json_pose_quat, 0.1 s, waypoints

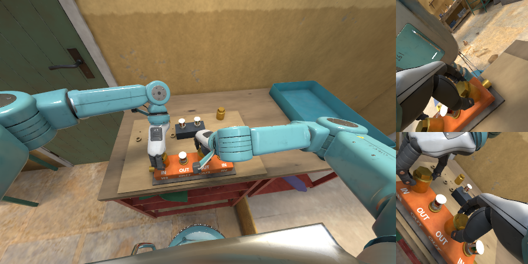R 399 -61 111, -1 3 -100, 97 24 0, 42, tips 13 18 124, 24 75 125, 6 75 125. L 399 89 110, 0 -1 -100, 100 -7 0, 42, tips 16 -18 124, 24 -75 125, 7 -75 125. Base. Head -8 51. Camera 159 -10 536, 62 -8 -78, -13 -99 0
{"right": {"position": [0.399, -0.061, 0.111], "rotation": [0.010, -0.616, -0.788, -0.008], "gripper": 0.042, "thumb": [0.013, 0.018, 0.124], "index": [0.024, 0.075, 0.125], "middle": [0.006, 0.075, 0.125]}, "left": {"position": [0.399, 0.089, 0.110], "rotation": [0.004, 0.733, 0.680, -0.002], "gripper": 0.042, "thumb": [0.016, -0.018, 0.124], "index": [0.024, -0.075, 0.125], "middle": [0.007, -0.075, 0.125]}, "base": [0.000, 0.000, 0.000], "head": [-0.132, 0.893]}

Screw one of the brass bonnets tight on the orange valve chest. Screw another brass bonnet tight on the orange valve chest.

{"right": {"position": [0.399, -0.062, 0.111], "rotation": [0.012, -0.403, -0.915, -0.006], "gripper": 0.047, "thumb": [0.013, 0.015, 0.124], "index": [0.024, 0.077, 0.125], "middle": [0.006, 0.078, 0.125]}, "left": {"position": [0.400, 0.090, 0.111], "rotation": [0.004, 0.547, 0.837, -0.001], "gripper": 0.049, "thumb": [0.016, -0.014, 0.124], "index": [0.024, -0.079, 0.125], "middle": [0.007, -0.079, 0.125]}, "head": [-0.117, 0.885]}
